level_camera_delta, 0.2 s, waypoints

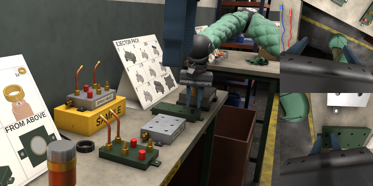R 211 336 1020, 0 100 1, -98 0 19, 28. L 54 52 382, 0 100 0, 27 0 96, 110. Camera 403, 1 28 96, 100 -4 0

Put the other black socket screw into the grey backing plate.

R500516500500500501500 L500500500
